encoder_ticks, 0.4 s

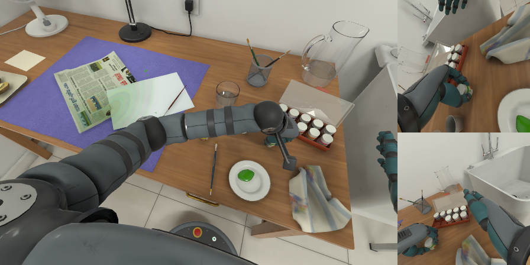R joints 59 100 -95 130 -25 -23 173, 413 -269 875, 50 66 -56, 81 -59 2, 30, tips 56 104 74, 27 143 97, 4 153 102, -17 144 98, -40 123 85. L joints 53 6 -68 90 32 -71 14, 451 -111 787, 15 12 -98, -57 82 2, 19, tips 16 -29 125, 24 -61 126, 7 -66 128, -10 -43 56, -22 -42 51. Torso joints 654. Camera 119 20 1280, 50 17 -85, 32 -95 0
2715,3180,971,3530,1759,1791,4016,30,56,104,74,27,143,97,4,153,102,-17,144,98,-40,123,85,2646,2116,1274,3071,2415,1237,2203,19,16,-29,125,24,-61,126,7,-66,128,-10,-43,56,-22,-42,51,654

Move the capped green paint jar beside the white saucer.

2715,3180,971,3529,1759,1791,4016,30,56,104,74,26,143,97,5,153,103,-17,144,98,-40,122,85,2641,2115,1271,3065,2411,1245,2201,4,17,-43,121,23,-55,124,7,-57,125,-11,-42,56,-21,-41,52,654
